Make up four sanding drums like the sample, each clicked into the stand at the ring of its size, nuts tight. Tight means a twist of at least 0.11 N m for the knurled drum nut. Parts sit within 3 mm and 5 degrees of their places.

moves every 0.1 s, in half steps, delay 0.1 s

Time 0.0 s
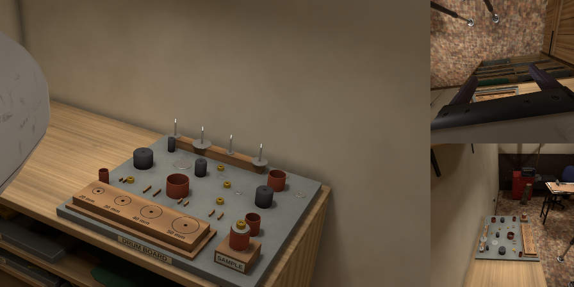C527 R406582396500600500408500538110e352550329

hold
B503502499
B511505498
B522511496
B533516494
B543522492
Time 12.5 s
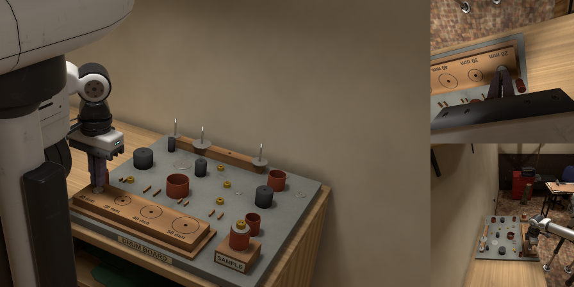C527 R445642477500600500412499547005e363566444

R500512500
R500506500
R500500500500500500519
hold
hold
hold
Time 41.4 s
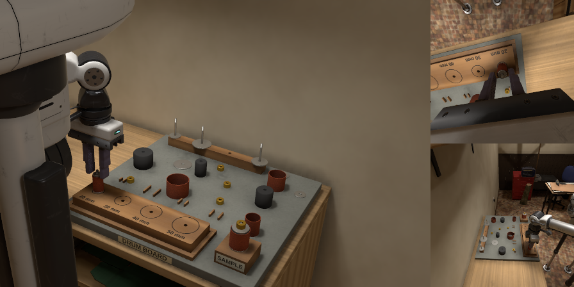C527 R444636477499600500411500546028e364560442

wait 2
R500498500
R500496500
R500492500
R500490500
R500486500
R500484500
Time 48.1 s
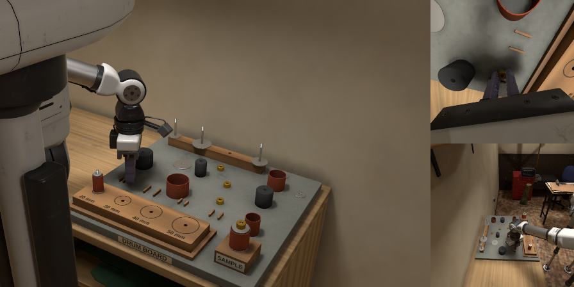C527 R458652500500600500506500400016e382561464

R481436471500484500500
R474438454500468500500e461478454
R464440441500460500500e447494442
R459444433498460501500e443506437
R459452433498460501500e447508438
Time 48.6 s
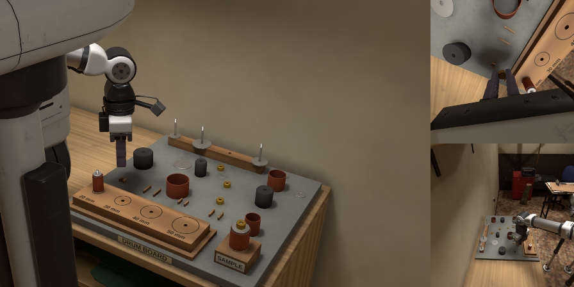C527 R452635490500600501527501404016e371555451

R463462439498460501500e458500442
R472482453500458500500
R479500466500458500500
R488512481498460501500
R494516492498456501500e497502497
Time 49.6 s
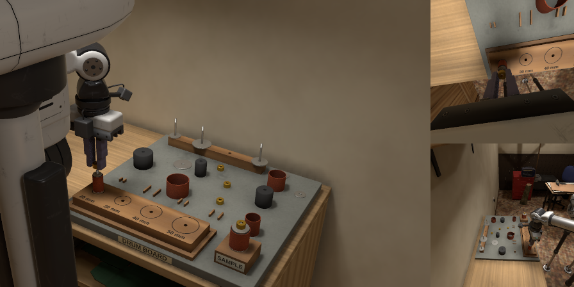C527 R444631477500600500593500462016e364555440

hold
R500500500500500500500
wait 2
R500494500
R499490498
R499488498
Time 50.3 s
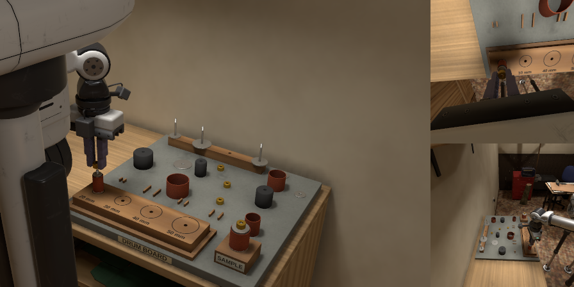C527 R444630477500600500594500465016e364555440

R499494498
R499502498
R499510498
R500510500
hold
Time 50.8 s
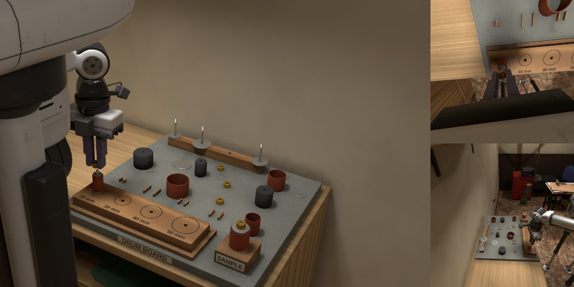C527 R444631476500600500594500465016e364555440

hold
R498500501500546500500
R498500501500592500500
R499500503500616500500
R499500503500616500500
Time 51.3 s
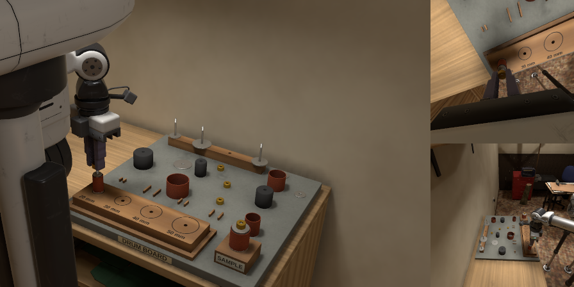C527 R444631476500600500565500424016e363559440

R499500503500618500500
R499500503500618500500
R499500503501618502500
R501502502501618502500
R501502502498618501500
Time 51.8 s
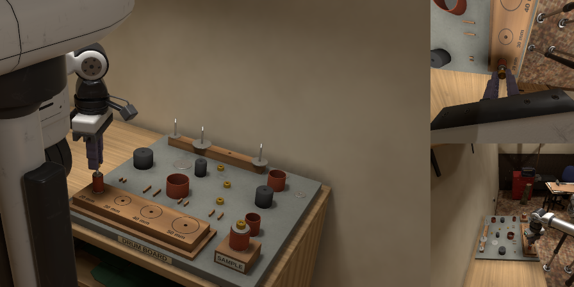C527 R444631477500600501477500403016e362565441

R501500502498618501500
R501500502500618500500
R503500501500618500500
R503500501501616502500
R503500501501616502500
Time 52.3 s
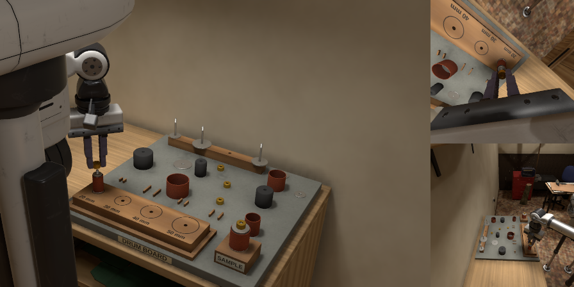C527 R444631477500600500404500472016e361571442

R502500499500618500500
R502500499498618501500
R502500499500618500500
R502500499500610500510
R499500498500572500500
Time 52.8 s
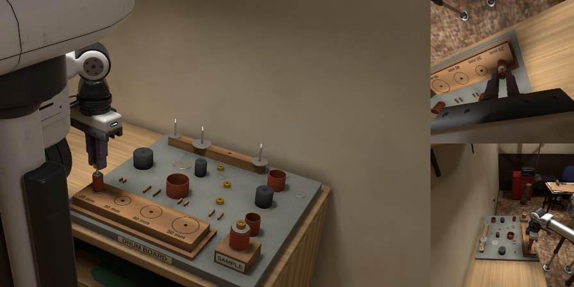C527 R445631477500600500427500568016e362576444

R500500500
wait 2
R500500500500500500500
hold
R497500499
R497500497500492500500
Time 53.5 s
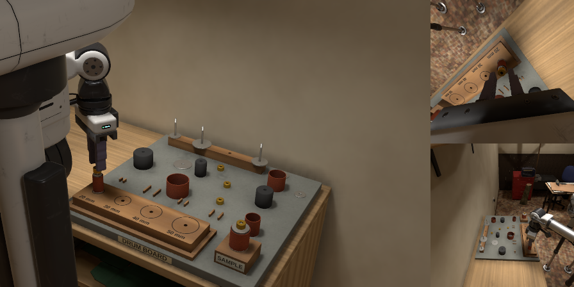C527 R445631477500600500443500582026e361577444

R497500499500454500500
R500500500500412500500
R500500500500388500500e499488498
R499502498500382500500
R499502498500382500500
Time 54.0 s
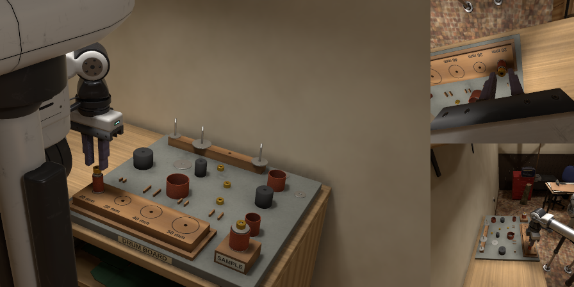C527 R444631477500600500406500534026e361575443

R500500500500382500500
R502500499500382500500
R500500500500382500500
R500500500502382499500
R500500500502382499500
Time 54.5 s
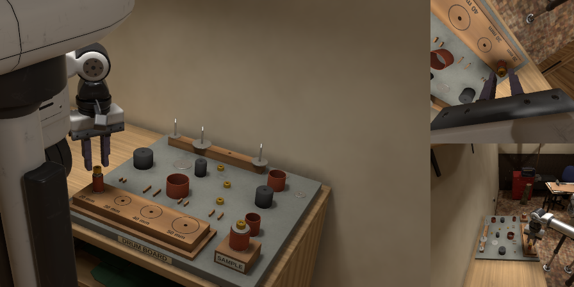C527 R444631477499600500431500428026e362569442

R500500500499382498500
R500500500499382498500
R500500500500382500500
R500502500500382500500e503478497
R500502500502382499500
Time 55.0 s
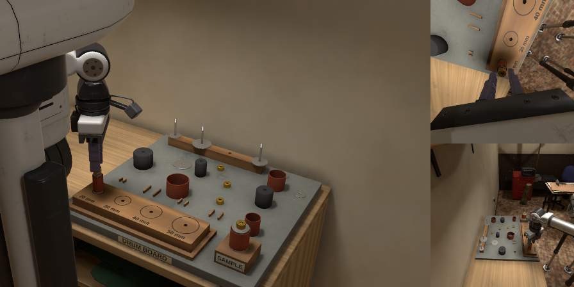C527 R444631477499600500517500401026e362563442

R500500500502382499500
R500500500500382500500
R500500500500382500500
R500500500500382500500
R500500500500382500500e503484497
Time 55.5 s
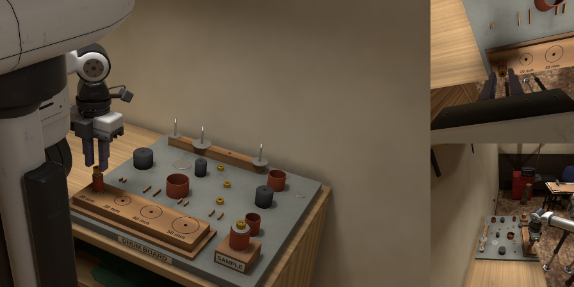C527 R444631477499600500597501476026e364554440

R500500500500382500500e496512502
R500500500500382500500
R500502500502382499500e504490498
R500500500502382499500e498508501
R500500500500382500500e497514503
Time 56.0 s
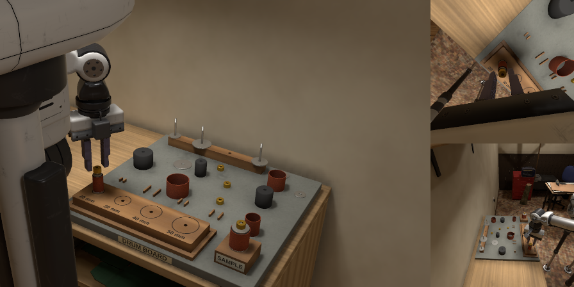C527 R444631477500600500570500572026e364555440

R500502500500386500500
R500502500500400500500
R502500499500420500500
R500498500500452500500
R500500500
